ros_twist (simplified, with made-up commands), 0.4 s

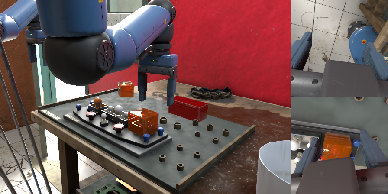R 411 -140 112, 0 0 -100, 26 -97 0, 71. L 406 444 145, 0 0 -100, 0 -100 0, 94. Base. Camera -122 -510 320, 76 58 -30, 61 -79 3

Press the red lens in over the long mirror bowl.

right_twist: {linear: {x: 0.103, y: -0.006, z: 0.000}, angular: {x: 0.01, y: -0.02, z: 0.70}}
right_gripper: {position: 0.071}
left_twist: {linear: {x: 0.000, y: 0.000, z: 0.000}, angular: {x: 0.00, y: 0.00, z: 0.00}}
left_gripper: {position: 0.094}
cmd_vel: {linear: {x: 0.000, y: 0.000}, angular: {z: 0.000}}
